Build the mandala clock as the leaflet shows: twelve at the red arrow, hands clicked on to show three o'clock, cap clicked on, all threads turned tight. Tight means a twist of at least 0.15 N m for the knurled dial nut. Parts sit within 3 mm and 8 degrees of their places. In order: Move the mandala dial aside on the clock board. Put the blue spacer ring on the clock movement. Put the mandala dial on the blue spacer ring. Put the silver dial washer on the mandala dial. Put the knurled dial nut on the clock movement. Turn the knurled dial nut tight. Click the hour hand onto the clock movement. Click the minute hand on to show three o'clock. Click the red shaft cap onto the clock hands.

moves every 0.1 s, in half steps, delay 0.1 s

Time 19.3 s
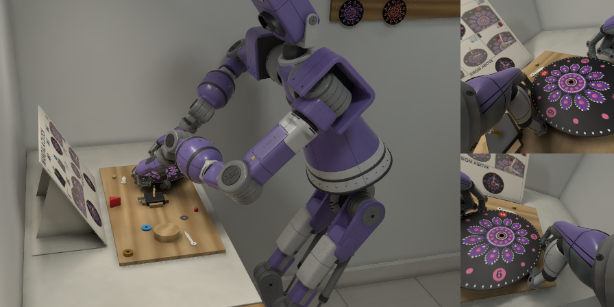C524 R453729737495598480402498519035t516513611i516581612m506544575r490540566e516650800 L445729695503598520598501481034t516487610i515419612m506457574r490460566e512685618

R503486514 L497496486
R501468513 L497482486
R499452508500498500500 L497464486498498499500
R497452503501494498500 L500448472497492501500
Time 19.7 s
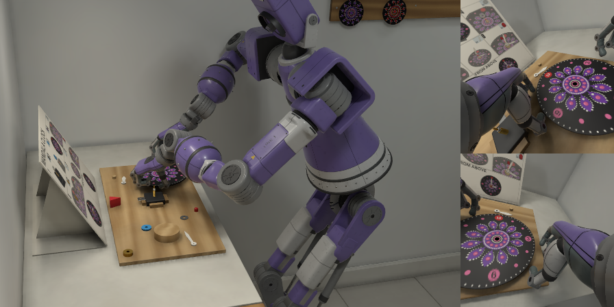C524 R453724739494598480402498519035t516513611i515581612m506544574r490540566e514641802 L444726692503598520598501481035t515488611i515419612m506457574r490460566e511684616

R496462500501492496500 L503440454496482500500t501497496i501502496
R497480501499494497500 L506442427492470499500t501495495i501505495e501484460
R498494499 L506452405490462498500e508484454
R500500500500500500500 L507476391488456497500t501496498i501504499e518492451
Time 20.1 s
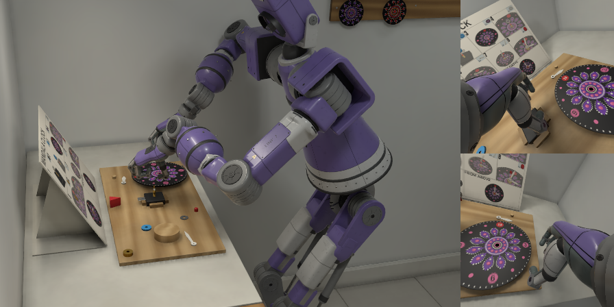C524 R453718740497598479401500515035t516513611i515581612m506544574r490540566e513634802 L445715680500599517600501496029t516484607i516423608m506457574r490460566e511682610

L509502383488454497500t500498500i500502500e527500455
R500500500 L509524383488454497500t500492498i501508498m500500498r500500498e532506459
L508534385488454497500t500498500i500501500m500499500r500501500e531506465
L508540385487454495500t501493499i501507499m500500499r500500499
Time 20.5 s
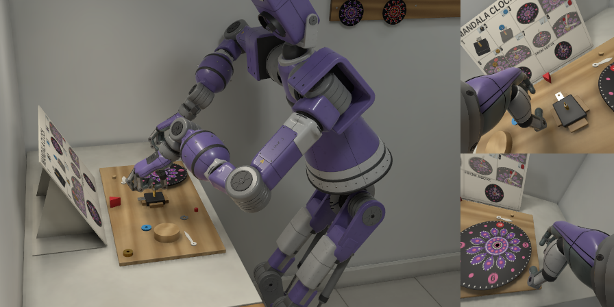C524 R453718739497598479401500515035t516513611i515581612m506544574r490540566e513634802 L447717653497600507594501533020t516477605i517429606m506456573r490460565e518682599

L506540388488456493500t500502501i499498501m500500501r500500501
L504534409491462494500t500499500i500502500r500499500
L504524437493474495500t500503501i500497501r500500501
L503512467496486499500i500498501
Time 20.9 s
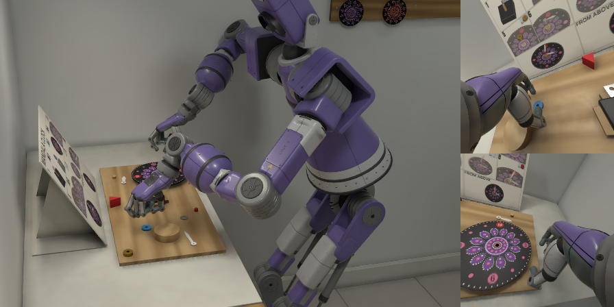C524 R453718739497598479401500515035t516513611i515581612m506544574r490540566e513634802 L448723635500600501584500555019t516477606i517430607m506457574r490460566e523683595

hold
hold
hold
hold
hold
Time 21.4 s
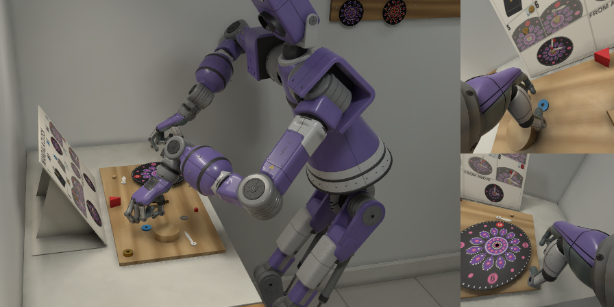C524 R453718739497598479401500515035t516513611i515581612m506544574r490540566e513634802 L448724632500600500581500558022t517479607i517428608m506457574r490460566e524683594

L500504500
L500508500
L500512500
L502512501
L502512501
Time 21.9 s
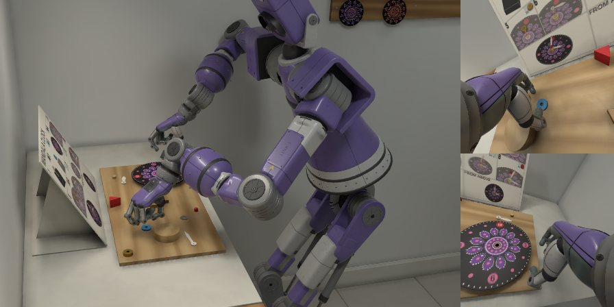C524 R453718739497598479401500515035t516513611i515581612m506544574r490540566e513634802 L448726632500600500581500558022t517479607i517428608m506457574r490460566e524684595

L502512501498500499500
L500512500
L500512500e499498497
L500512500
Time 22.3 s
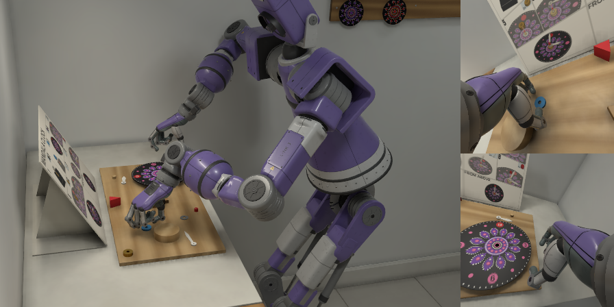C524 R453718739497598479401500515035t516513611i515581612m506544574r490540566e513634802 L449729632500600499581500558022t517479607i517427608m506457574r490460566e524684595

L500510500
L500512500
L500512500
L500512500
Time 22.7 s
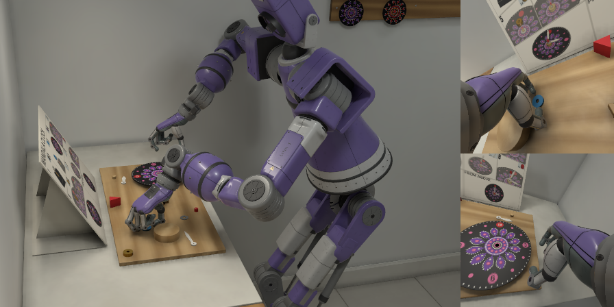C524 R453718739497598479401500515035t516513611i515581612m506544574r490540566e513634802 L449731632500600499581500558022t517479607i517428608m506457574r490460566e524684595

L500512500
L500500500
hold
L500500500
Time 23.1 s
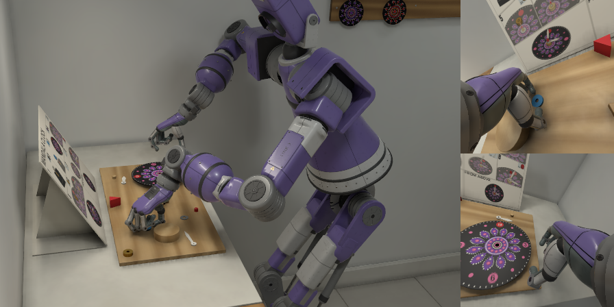C524 R453718739497598479401500515035t516513611i515581612m506544574r490540566e513634802 L449731632500600500581500558022t517479607i517427608m506457574r490460566e525685595

hold
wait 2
L499500502t501495500i500504500
Li500505500
Li500505500
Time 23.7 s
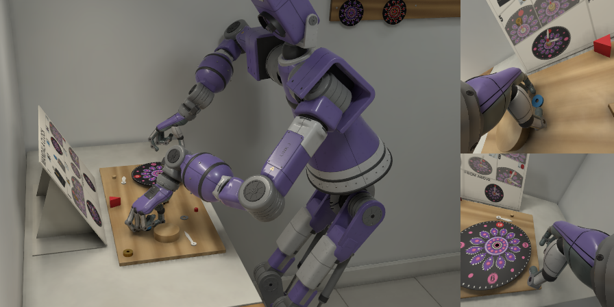C524 R453718739497598479401500515035t516513611i515581612m506544574r490540566e513634802 L449731633500600500581500558018t517476607i517430608m506457574r490460566e524685595

Lt500498500i501505500
Li501505500
Lt500498500i501505500
Lt500500499i499500500
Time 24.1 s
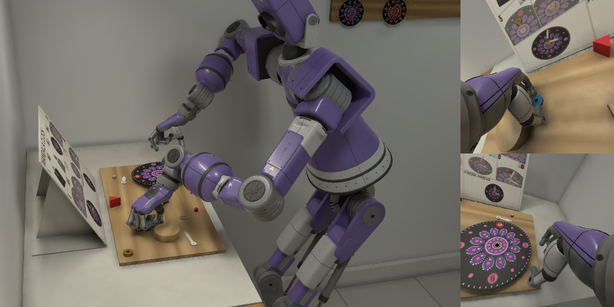C524 R453718739497598479401500515035t516513611i515581612m506544574r490540566e513634802 L449731633500600499581500558013t517473607i518435608m506457574r490460566e524685596

L500502500t500499499i500502499m500500499r500500499
L500504500t500495498i500505498m500500497r500500497
Lt500494498i501507497
L502504501i501506497m500500497r500500497
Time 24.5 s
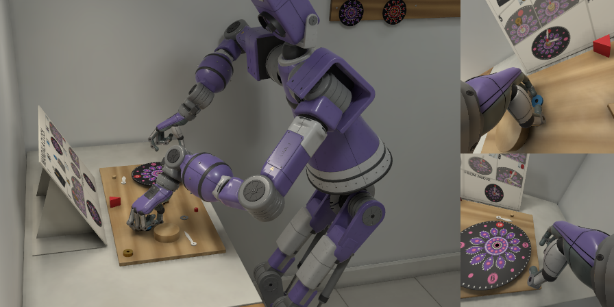C524 R453718739497598479401500515035t516513611i515581612m506544574r490540566e513634802 L448731633500600500581500558012t517473606i518436608m506456572r490460564e524685596

Li501507497m500500497r500500497
Lt500494498m500500497r500500497
Lm500500497r500500497
hold
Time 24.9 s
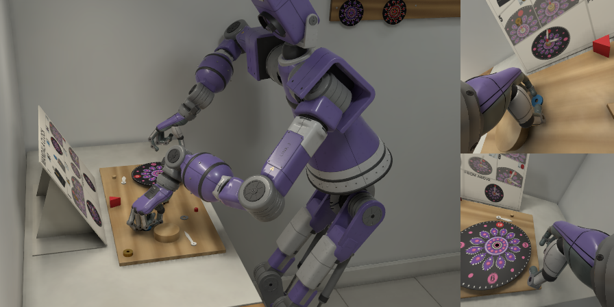C524 R453718739497598479401500515035t516513611i515581612m506544574r490540566e513634802 L449731633500600500581500558011t517472606i518435608m506456568r490460560e525685596

L501502498m500500497r500499497
hold
Lm500500497
L500504500m500499498r500499499
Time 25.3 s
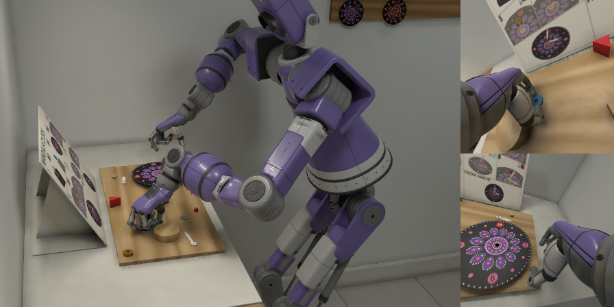C524 R453718739497598479401500515035t516513611i515581612m506544574r490540566e513634802 L449731633500600500581500558011t517472606i518435608m506456565r490459557e525685595

hold
hold
L500498500m500499499r500499499
L500494500
L501482509500502500500
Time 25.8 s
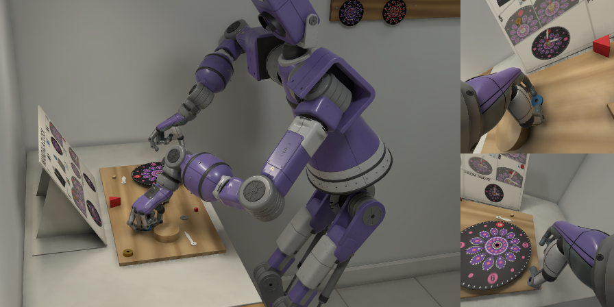C524 R453718739497598479401500515035t516513611i515581612m506544574r490540566e513634802 L449731633500600500581500558012t517472607i518435608m506455563r490458556e524685596

L501468524500504500500
L501456552500506500500
L502452576500510500500
L502454591500512500500e460494546
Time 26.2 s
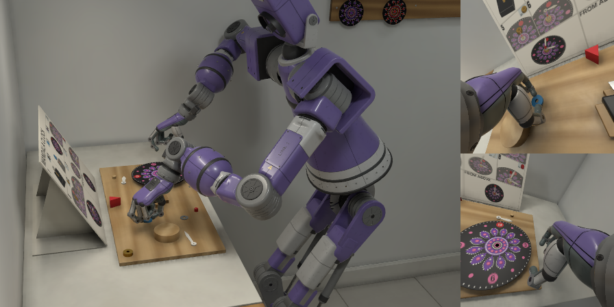C524 R453718739497598480401500515035t516513611i515581612m506544574r490540566e513634802 L449725638500600500583500556012t517472607i518436608m506455562r490457556e522684598

L503458594500512500500e458492552
L502462598500512500500e459494559
L503470598501512498500e463496565
L502484585501510498500e472498558
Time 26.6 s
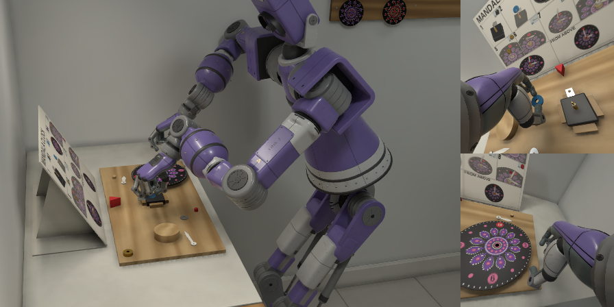C524 R453718739497598480401500515035t516513611i515581612m506544574r490540566e513634802 L449716658500600500587500549012t517472607i518436608m506455562r490457556e513683609

L502498570502510501500e481500548
L500508543
L501512518
L501510503
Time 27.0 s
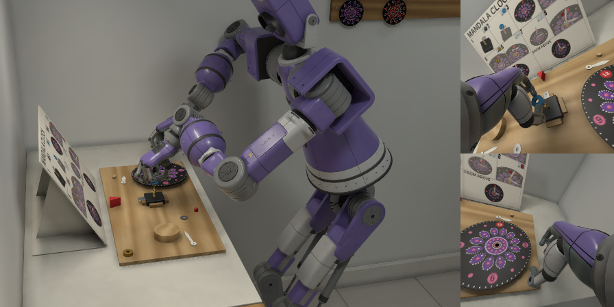C524 R453718739497598479401500515035t516513611i515581612m506544574r490540566e513634802 L450715672500600500590500543012t517472607i518436608m506455562r490457556e509683619

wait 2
L500500500
hold
L500502500
L502504501498500499500
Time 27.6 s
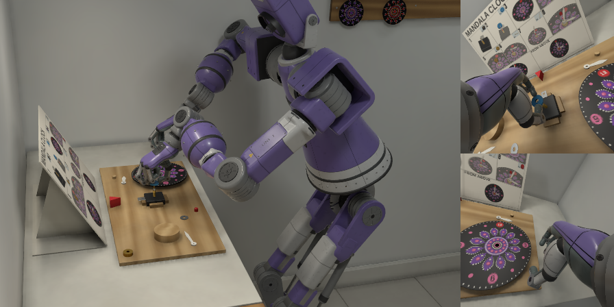C524 R453718739497598479401500515035t516513611i515581612m506544574r490540566e513634802 L450716672500600501590500543012t517472607i518436608m506455562r490457556e510684619

L502508501
L500510500
L500510500
L500510500
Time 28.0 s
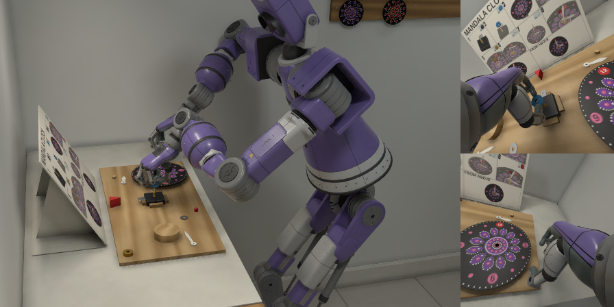C524 R453718739497598479401500515035t516513611i515581612m506544574r490540566e513634802 L450718672500600500590500543012t517472607i518436608m506455562r490457556e510684619

L500512500
L500512500
L500512500
L500510500
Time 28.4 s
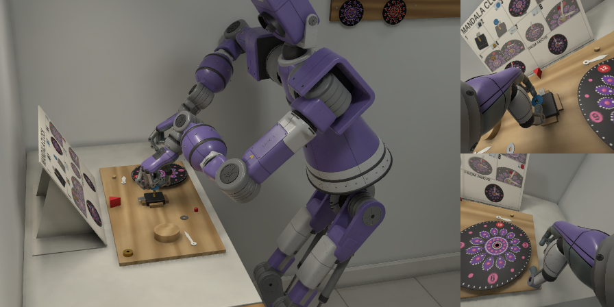C524 R453718739497598479401500515035t516513611i515581612m506544574r490540566e513634802 L450720673500600500590500543012t517472607i518436608m506455562r490457556e511685619

L500510500
L500510500
L500512500
L500512500
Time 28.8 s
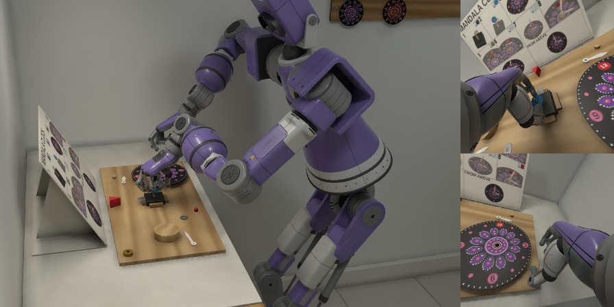C524 R453718739497598479401500515035t516513611i515581612m506544574r490540566e513634802 L450723673500600500590500543012t517472607i518436608m506455562r490457556e511686619

L500512500
L500510500
L500510500
L500510500
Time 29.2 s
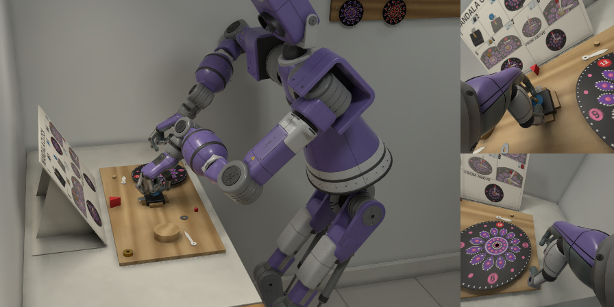C524 R453718739497598479401500515035t516513611i515581612m506544574r490540566e513634802 L450725673500600500590500543012t517472607i518436608m506455562r490457556e512686619

L500512500
L500510500
L500506500
hold
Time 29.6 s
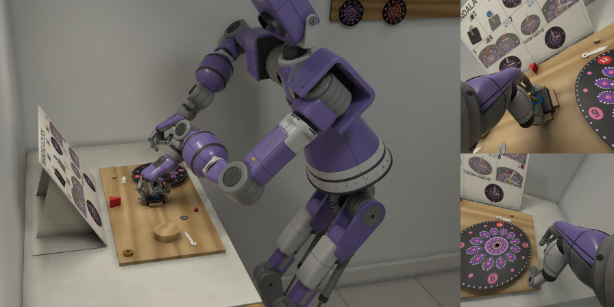C524 R453718739497598479401500515035t516513611i515581612m506544574r490540566e513634802 L450727673500600500590500543012t517472607i518435608m506455562r490457556e513687620

L500500500
hold
hold
hold
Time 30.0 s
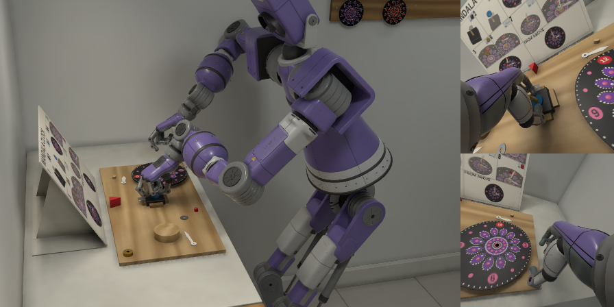C524 R453718739497598479401500515035t516513611i515581612m506544574r490540566e513634802 L450727673500600500590500543012t517472607i518435608m506455562r490457556e513687620

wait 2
Lt500495498
Lt500498499i501504499
Lt500501500i500500501
Li500499500
L500500500t500502500i500498500
L500496500t500503500i500497499
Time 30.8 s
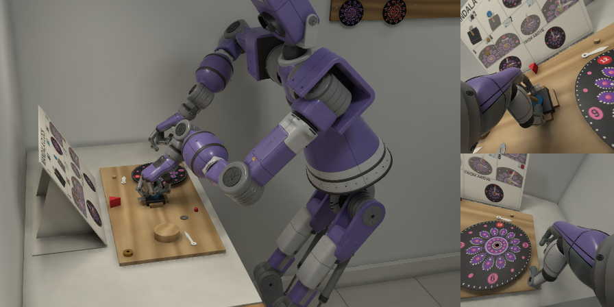C524 R453718739497598479401500515035t516513611i515581612m506544574r490540566e513634802 L450727673500600500590500543013t517473607i518435608m506455562r490457556e513687620

L500490500t499503500i499497500
L500476500t500502500m500501505r500502504
L499462502502502501500m500501506r500501505
L498454510504510501500i500499500m500500506r500501505
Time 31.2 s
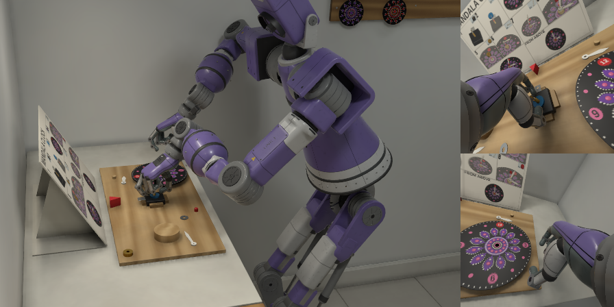C524 R453718739497598479401500515035t516513611i515581612m506544574r490540566e513634802 L450724673500600500590500543018t517476607i517432608m506455564r490458557e512687619

L495458522507522503500t500502500i500497500m500500506r500501506
L491474537512536503500t498507500i499492499m500501505r500501505
L488492551516548504500t498511504i498489504m500501504
L487504559520556504500e499492480
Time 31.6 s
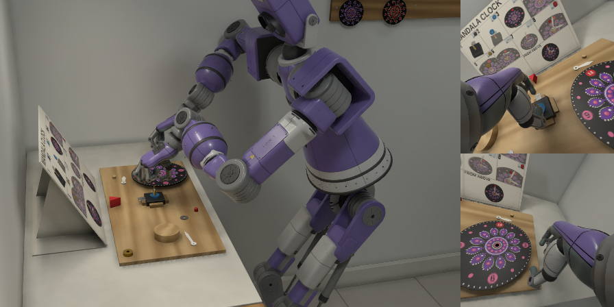C524 R453718739497598479401500515035t516513611i515581612m506544574r490540566e513634802 L448716679499600506597500525025t516481607i516426608m506456573r490460565e511684617

L488512558521554502500r500500501
L488512545517544500500
L492510531513532499500i500499500
L495506517
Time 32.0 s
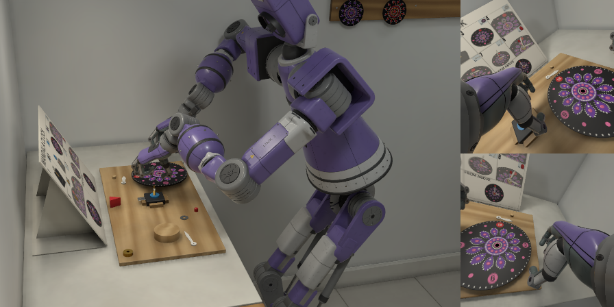C524 R453718739497598479401500515035t516513611i515581612m506544574r490540566e513634802 L446718689501598518600500493035t515488611i515419612m506457574r490460566e510683615

L498504506504506501500
hold
L501500498500500500500
L500500500
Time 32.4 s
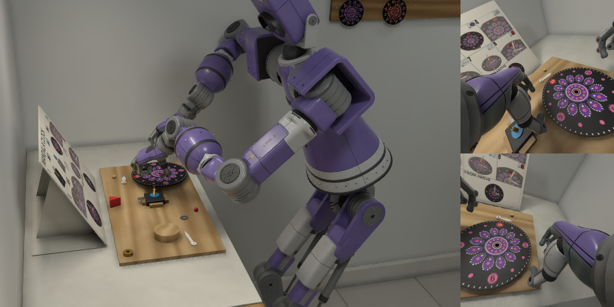C524 R453718739497598479401500515035t516513611i515581612m506544574r490540566e513634802 L446718691503598521599501485035t515488611i515419612m506457574r490460566e510683615

hold
L500502500
R500508500 L500510500
R500520500 L501520498
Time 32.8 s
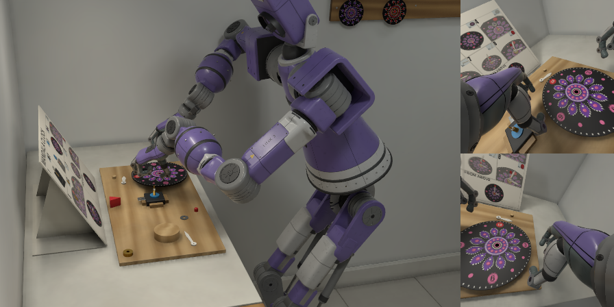C524 R453718739497598479401500515035t516513611i515581612m506544574r490540566e513634802 L446718691503598521599500485035t515488611i515419612m506457574r490460566e510683615

R500534500 L499534497
R501542498 L499542497
R500542496 L499542502
R499536493 L501534507
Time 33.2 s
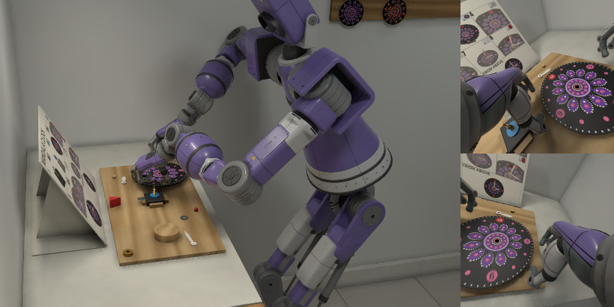C524 R453725739497598479401500515035t516513611i515581612m506544574r490540566e514641802 L446725691503598520599500485035t515488611i515419612m506457574r490460566e512685616

R498522488 L504522512
R498510484 L504512517
R496500483 L501502518
R497500486 L500500515e493496508
